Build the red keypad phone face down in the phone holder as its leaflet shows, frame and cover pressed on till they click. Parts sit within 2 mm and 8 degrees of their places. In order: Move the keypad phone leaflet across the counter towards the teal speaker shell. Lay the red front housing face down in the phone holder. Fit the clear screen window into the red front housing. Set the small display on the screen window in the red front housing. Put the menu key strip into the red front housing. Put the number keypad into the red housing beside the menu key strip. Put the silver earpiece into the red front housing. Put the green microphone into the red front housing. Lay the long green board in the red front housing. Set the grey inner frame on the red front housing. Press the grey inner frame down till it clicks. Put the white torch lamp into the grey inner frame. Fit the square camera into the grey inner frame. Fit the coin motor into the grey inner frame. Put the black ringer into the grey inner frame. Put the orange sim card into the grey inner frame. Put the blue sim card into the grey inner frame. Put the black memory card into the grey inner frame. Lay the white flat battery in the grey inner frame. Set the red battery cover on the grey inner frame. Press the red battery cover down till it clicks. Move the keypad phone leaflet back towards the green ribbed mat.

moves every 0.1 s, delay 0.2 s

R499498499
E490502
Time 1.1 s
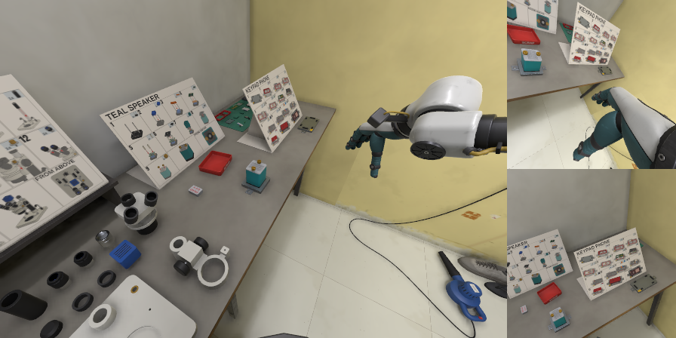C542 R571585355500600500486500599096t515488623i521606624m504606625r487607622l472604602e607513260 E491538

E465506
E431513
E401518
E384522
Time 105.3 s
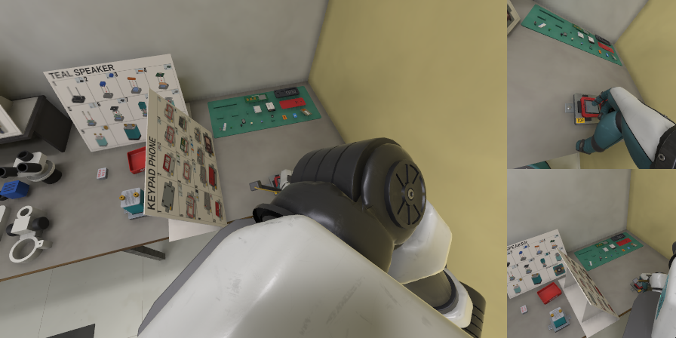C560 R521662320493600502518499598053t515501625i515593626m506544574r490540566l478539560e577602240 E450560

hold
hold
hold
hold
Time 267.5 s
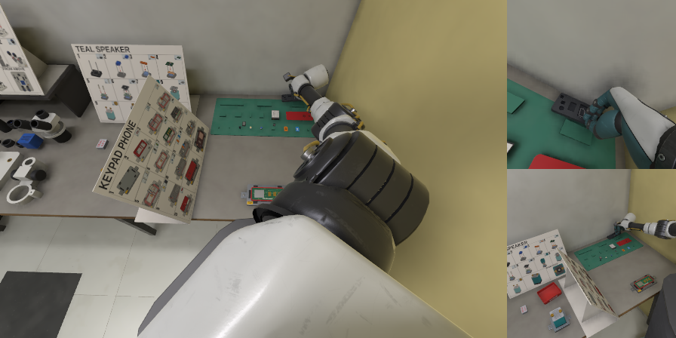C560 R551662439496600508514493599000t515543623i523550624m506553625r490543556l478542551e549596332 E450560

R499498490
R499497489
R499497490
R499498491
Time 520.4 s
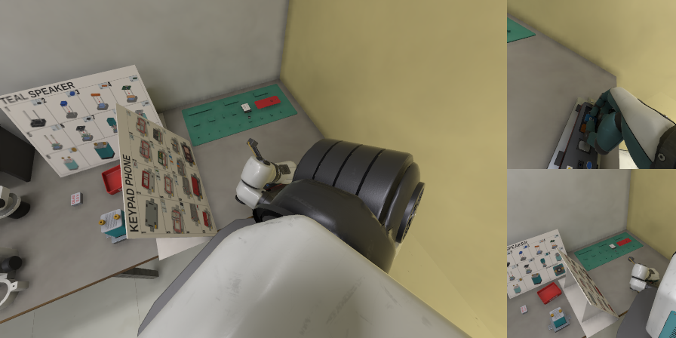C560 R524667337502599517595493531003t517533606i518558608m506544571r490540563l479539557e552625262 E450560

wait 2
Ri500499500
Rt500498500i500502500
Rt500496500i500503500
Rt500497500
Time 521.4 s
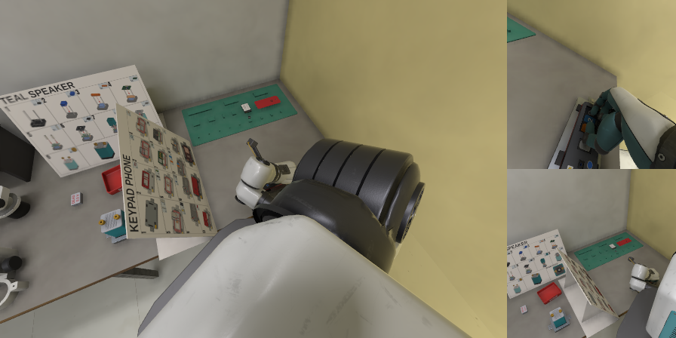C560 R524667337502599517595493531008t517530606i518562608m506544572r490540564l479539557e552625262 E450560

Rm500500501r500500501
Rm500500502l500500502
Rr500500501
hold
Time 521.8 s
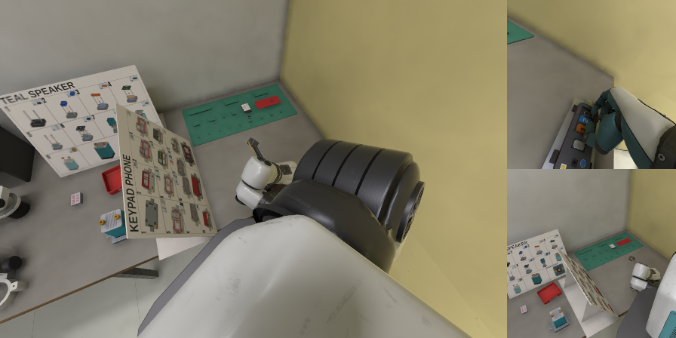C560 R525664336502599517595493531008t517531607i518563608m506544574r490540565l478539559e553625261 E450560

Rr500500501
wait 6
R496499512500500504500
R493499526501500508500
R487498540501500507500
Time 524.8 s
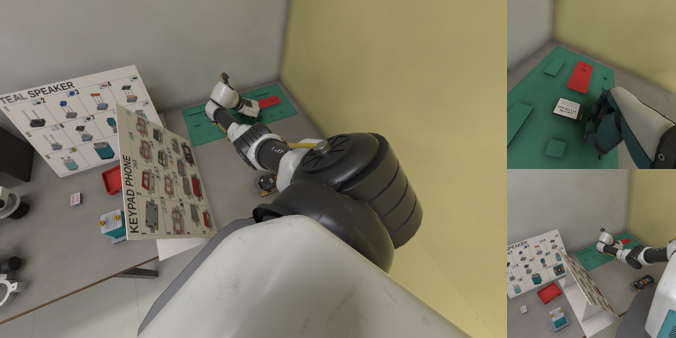C560 R493670416494598521598501521007t517531607i518563608m506544574r490540566l478539559e499605326 E450560

R500498498
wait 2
R501498498
R502497497
hold
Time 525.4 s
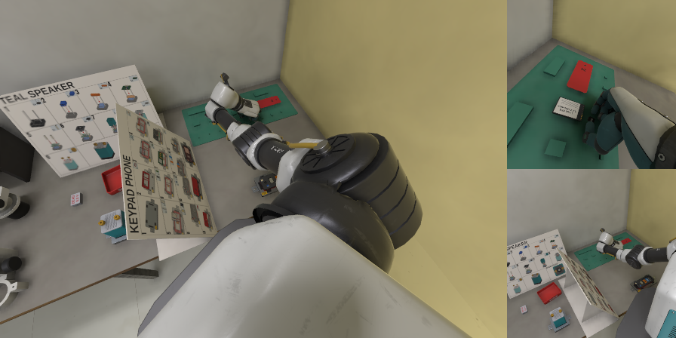C560 R493670416494598521598502521007t517531607i518563608m506544574r490540566l478539559e499605326 E450560

R501497497
hold
hold
hold
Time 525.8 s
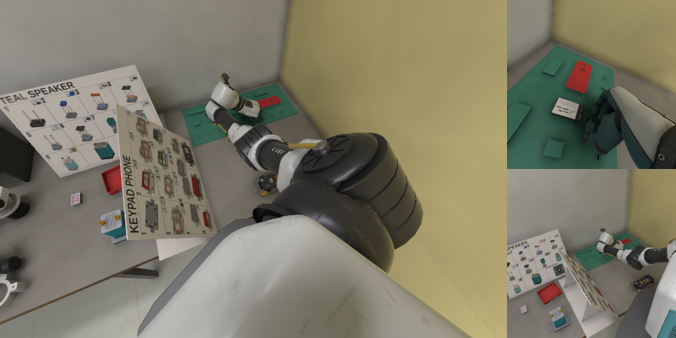C560 R494670416494598521598501521007t517531607i518563608m506544574r490540566l478539559e500606326 E450560

hold
hold
R501502499501501498500
R501506498501501496500
R500505497501501496500
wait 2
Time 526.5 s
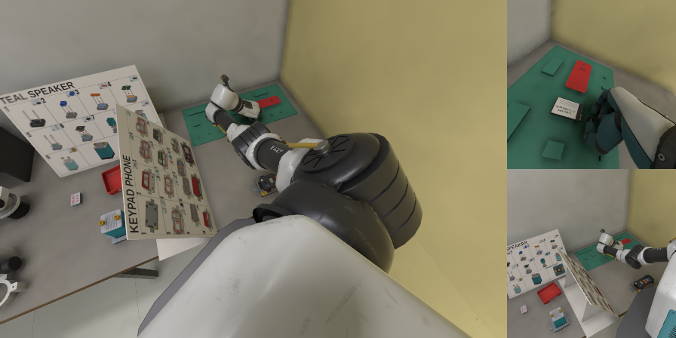C560 R494672416498598522598497520007t517532606i518563608m506544574r490540566l478539559e496604327 E450560

Rt500498501
Rt500503501i500495500
hold
Ri500495500
Rt501503500i501495500
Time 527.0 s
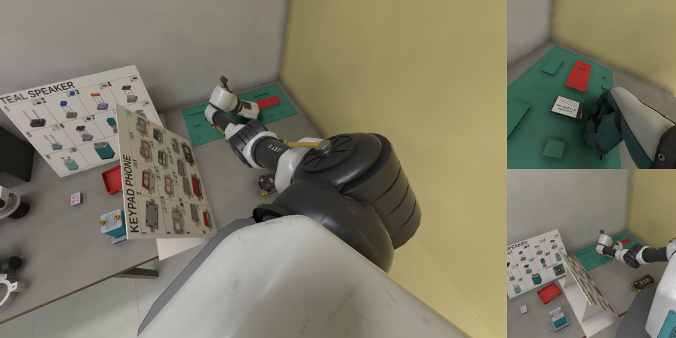C560 R494672416498597522598497520005t517533606i518561608m506544574r490540566l478539559e496603327 E450560

Rt500502500i501495500
Rt500503500i501495499
Rt500500499i500498498
Ri500498498m500500498r500500498l501500498
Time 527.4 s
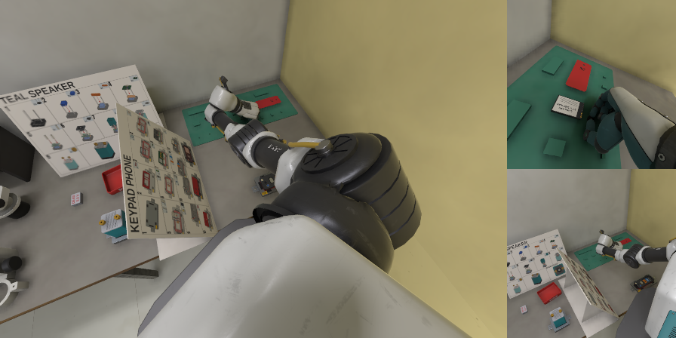C560 R494672416498597522598497520000t517534607i519556609m506544574r490540566l478539559e496603327 E450560

Rm500500497r500500497
Rt500502500i500497499m500500497l500500497
Rm500500497r500500497
hold
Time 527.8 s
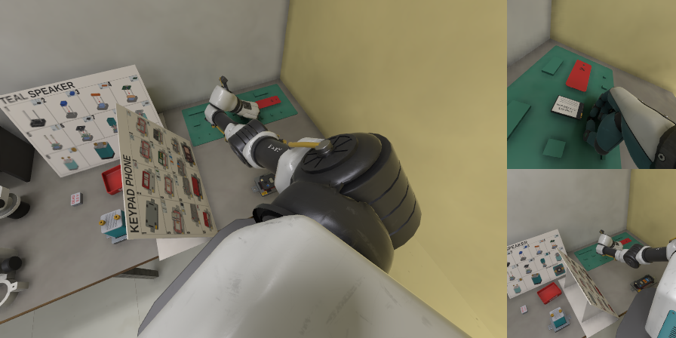C560 R494672416498597522598497520001t517534606i519556608m506544572r490540564l479539558e496603327 E450560

hold
R502497498m500500499r499501499l500501499
R502495498
R501493498
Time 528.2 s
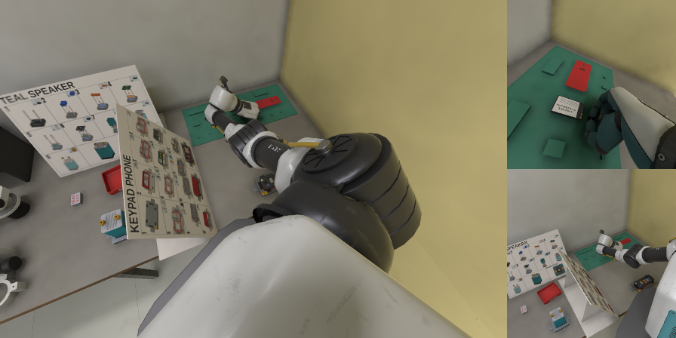C560 R494672416499597522598497520001t517534606i518556608m506544569r490540562l478540556e496604327 E450560

R500492499
hold
hold
hold
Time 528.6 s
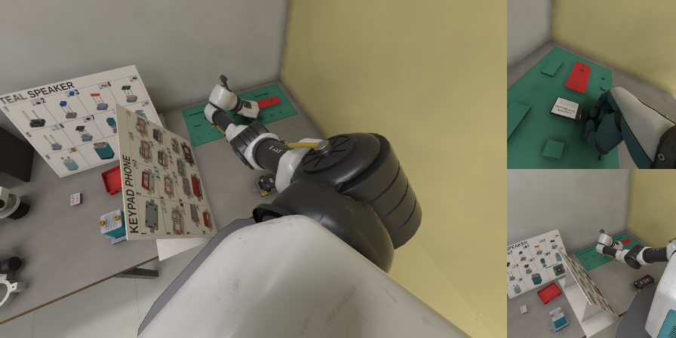C560 R494670416499597522598497520001t517534607i519555608m506544569r490541561l478540555e497604326 E450560

Rt500503498m500500499
hold
hold
R501493498
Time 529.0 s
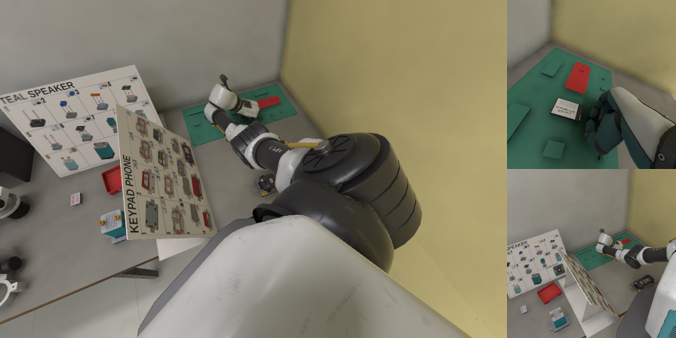C560 R494670416499597522598497520001t517534607i519556608m507544568r490541561l478540555e497604326 E450560

R501489498
R501488498
R500488497
R501489495
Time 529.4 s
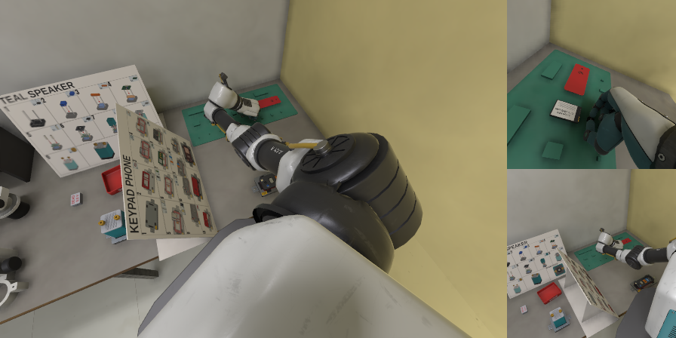C560 R494667416499597522598497520001t517534606i518556609m507544568r490541561l478540555e499605326 E450560

R503490491
R507493486500499500500
R509496480500498501500
R511498476
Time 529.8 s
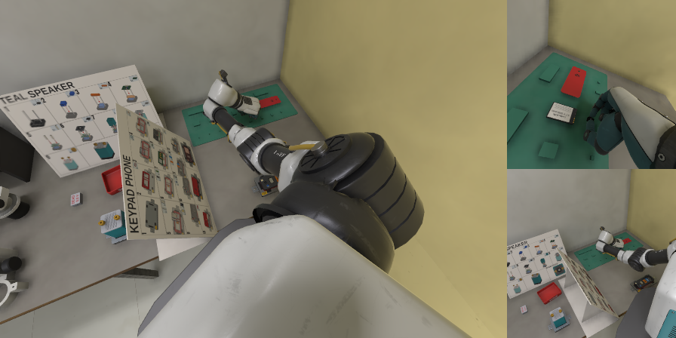C560 R495664413499597522598497520001t517534606i518556609m507544568r490541561l478540555e504610323 E450560

R511498475500498500500
R511498475
R511498476500498500500
R511498476500498500500
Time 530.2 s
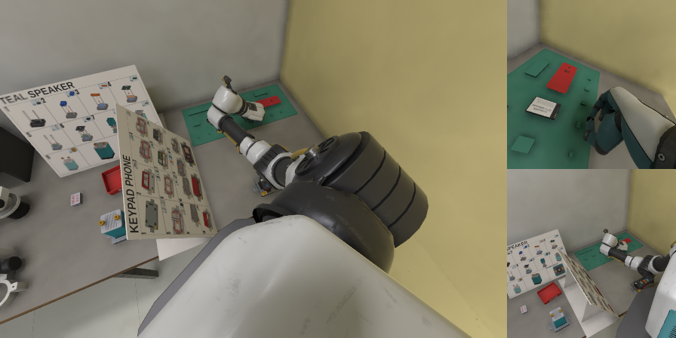C560 R499664403497597522597497523001t517534606i518556609m507544568r490541561l478540555e514618315 E450560

R511499475499498500500
R511499475
R511499475500498500500
R511498475
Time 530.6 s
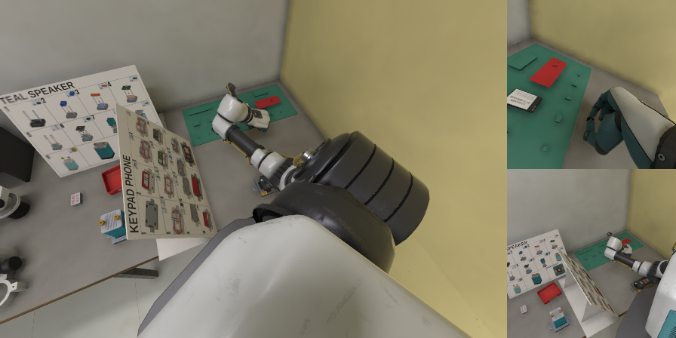C560 R505664392497598522597498525001t517534606i518556609m507544568r490541561l478540555e524622308 E450560

R511498476500498501500
R511498476
R511499476500498500500
R510499476500498500500
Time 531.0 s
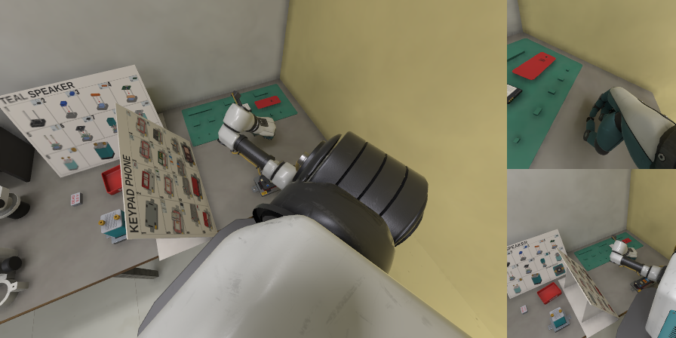C560 R509664382495597522596498528001t517534606i518556609m507544568r490541561l478540555e534625301 E450560

R510499476499498500500
R510499476499498500500
R511499476500498500500
R511499476500498500500
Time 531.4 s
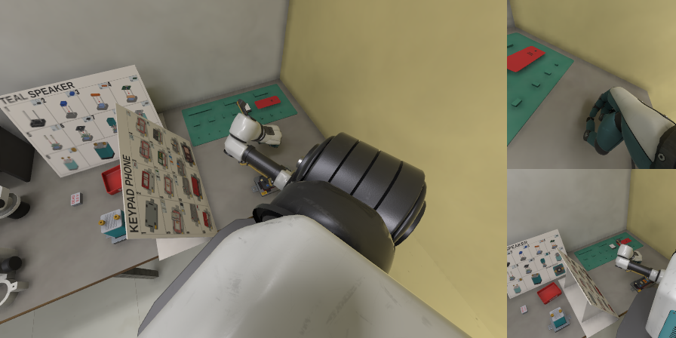C560 R513664373494597521595499531001t517534606i518556609m507544568r490541561l478540555e543625294 E450560

R510499476
R510499476500499500500
R510499476500498500500
R510499476
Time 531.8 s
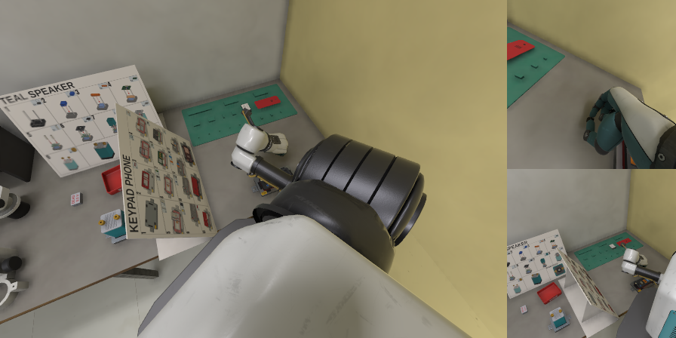C560 R517664364494597522594499533001t517534606i518556609m507544568r490541561l478540555e551624287 E450560

R510499476499498500500
R510499475499498500500
R510498476500498500500
R510498476500498500500
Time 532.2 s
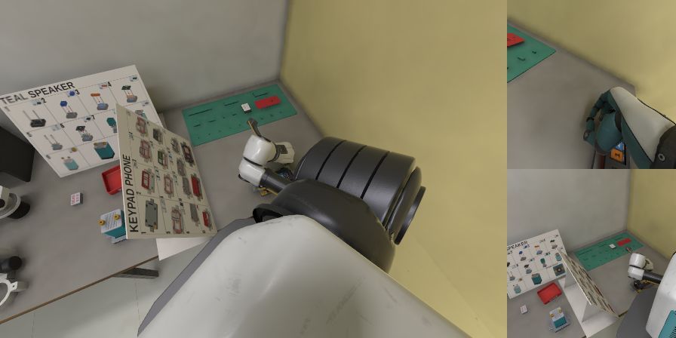C560 R522664354493598521593499536001t517534606i518556609m507544568r490541561l478540555e559622279 E450560

R509499477500498500500
R509500477
R509499479500499500500
R506499483
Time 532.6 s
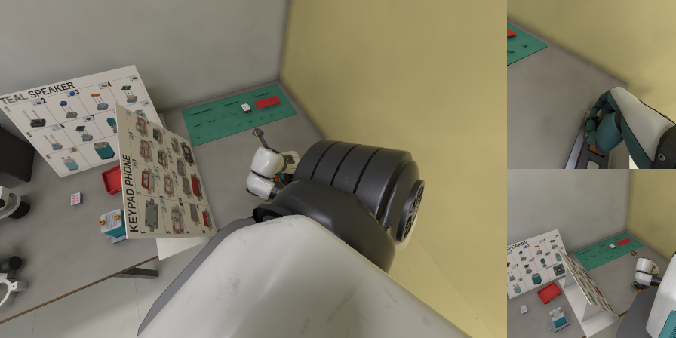C560 R526664344492597521593499538001t517534606i518556609m507544568r490541561l478540555e565619269 E450560

R504499488500499500500
R501500494
R500501498
hold
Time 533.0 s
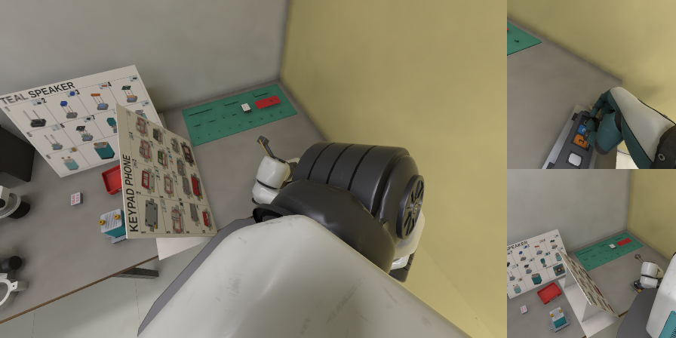C560 R529664339492597521592500539001t517534606i518556609m507544568r490541561l478540555e568617264 E450560

hold
hold
R498499499
hold
hold
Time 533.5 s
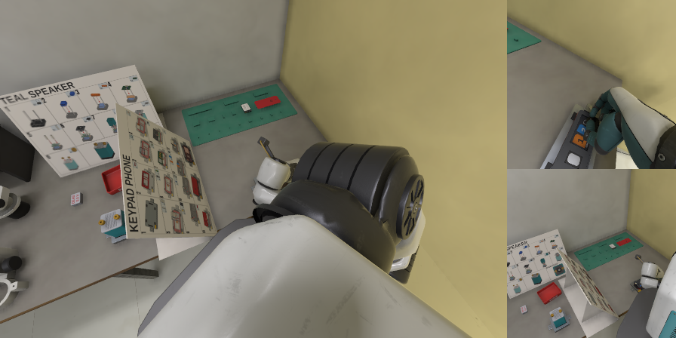C560 R529664338492597521592500539001t517534606i518556609m507544568r490541561l478540555e568617264 E450560

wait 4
R497500501
R497500502
hold
hold
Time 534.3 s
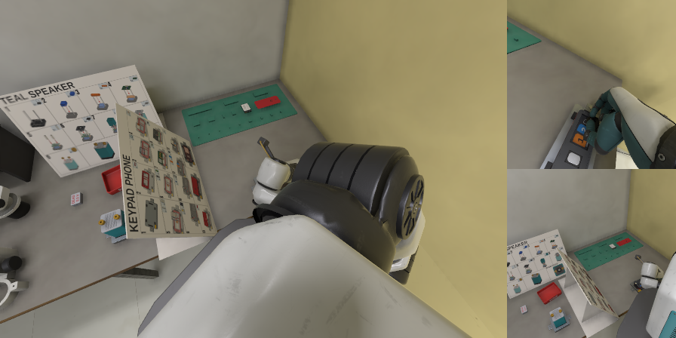C560 R528665339492597521592500539001t517534606i518556609m507544568r490541561l478540555e567618264 E450560

hold
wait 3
R498501499502501501500
R498503499503502502500
R499504499503502501500
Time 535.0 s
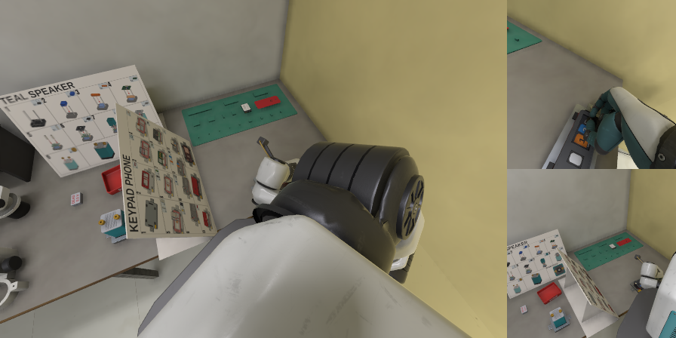C560 R528665339491597522592500539001t517534606i518556609m507544568r490541561l478540555e567618263 E450560

R499502500
hold
hold
hold
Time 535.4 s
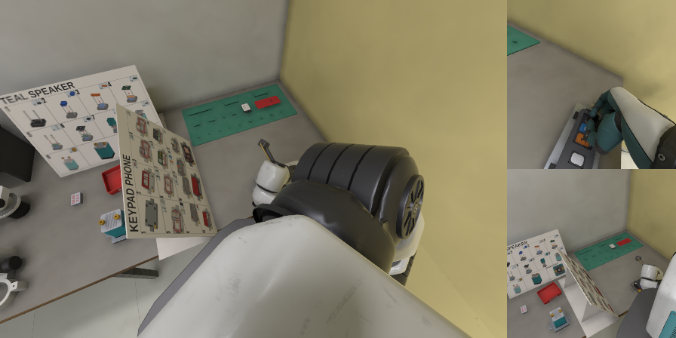C560 R528666339491596525593500537001t517534606i518556609m507544568r490541561l478540555e566618262 E450560

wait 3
Rt500501499i500499499
Rt501500500i500499500
Rt500498500i500502500
Rt500496501i500504500
Rt499497500i499506500m500500501r500500501
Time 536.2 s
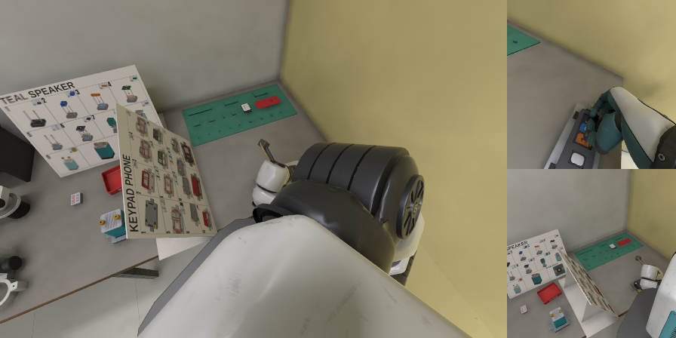C560 R528666339491596525593500537002t518534606i518556609m507544568r490541561l478540555e566618262 E450560

Rt500501500m500500502r500500502l500500502
R499497498t500502500m500500505
R501493495i500500499m500499504r500500502
R501492494r500500502l500500501
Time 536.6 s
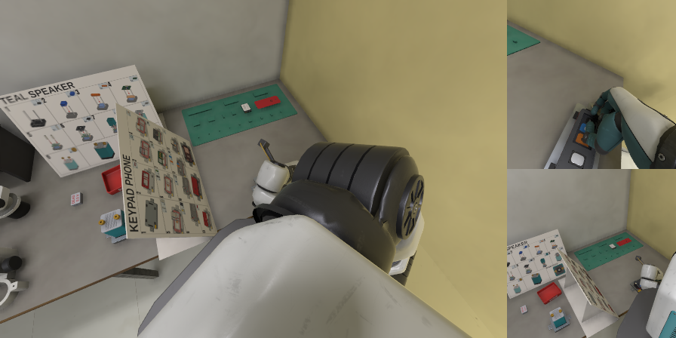C560 R528666339491596525593500537006t517532607i518562609m507544570r490541563l478540557e566618261 E450560

R500494496m500500502r500500502
Rr500500502l501500501
hold
Rl501499501
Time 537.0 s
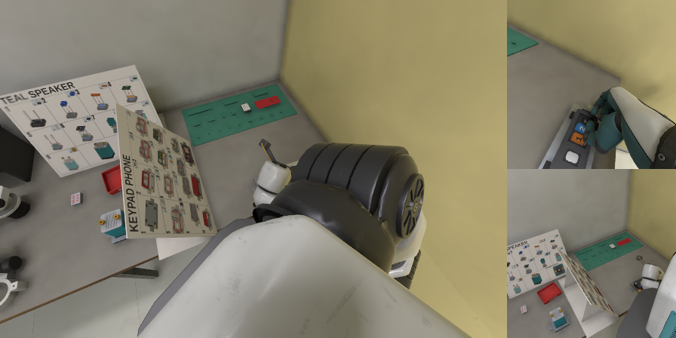C560 R529664337491596525593500537005t517533607i518562608m507543574r490540565l478540558e567617260 E450560

hold
hold
Rl500499501
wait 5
R498491499500499500500t499487500i499512500
R497485498500497500500t498482505i497523508
R496486496498488498500t498480513i496529517
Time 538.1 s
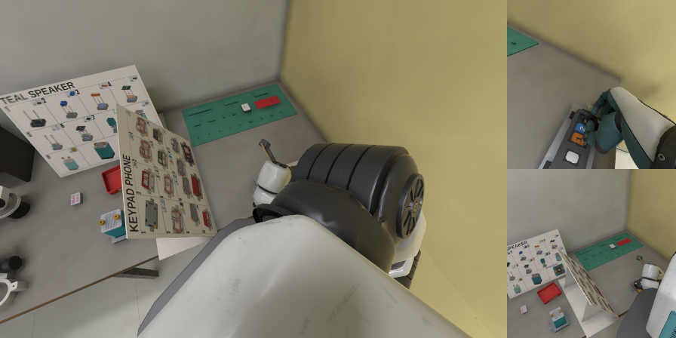C560 R529663337490596525593500538009t517530607i518564608m507543574r490540566l478539560e568617261 E450560

R495493494497478496500t499478516i498519515
R493497492497472495500t502484511
R492498492497471495500t501492504i501501501
R492498491496470495500t499498501
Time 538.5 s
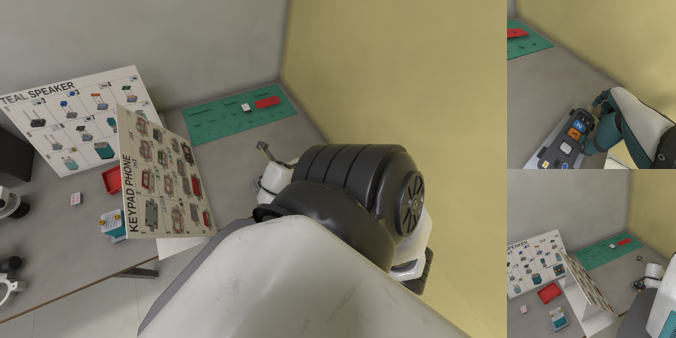C560 R527660334489598517576497565052t517501624i514593625m507543574r490540566l478539560e572613257 E450560

R492498492496470496500t499499500
R492499492497471496500t499499500
R491499492497472496500
R491499491496472496500
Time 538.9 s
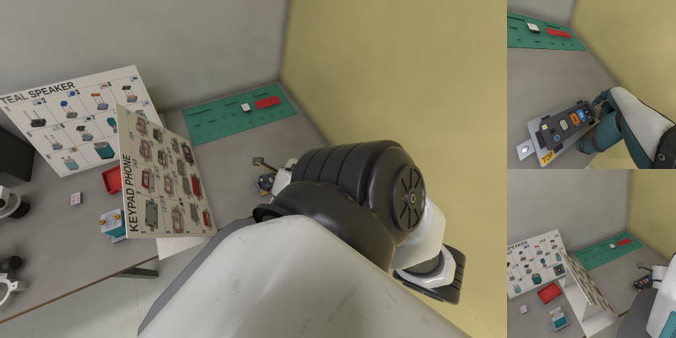C560 R524659331490599509547497588053t516500624i515593625m507543574r490540566l478539560e581605256 E450560

R492499492497474496500
R494499494498483498500
hold
hold
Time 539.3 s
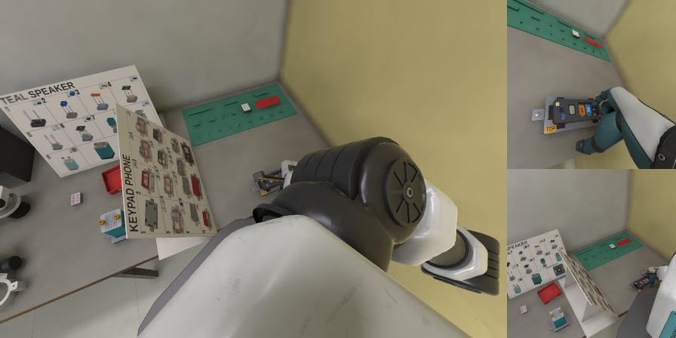C560 R522659328493600501513500599053t515500624i515593625m507543574r490540566l478539560e588596260 E450560

hold
hold
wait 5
R498504500
R498509499
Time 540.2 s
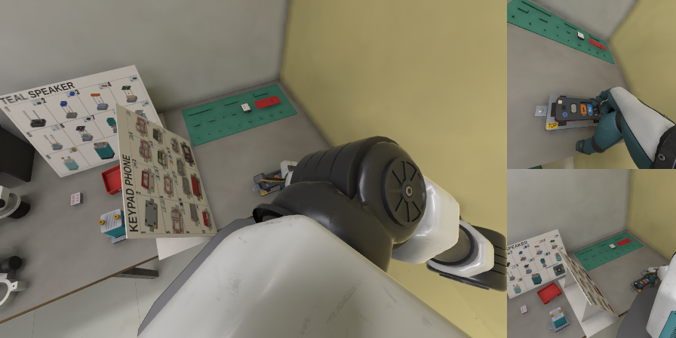C560 R522660328493600501514500599053t515500624i515593625m507543574r490540566l478539560e588596260 E450560

R498509499
R498506499
hold
hold
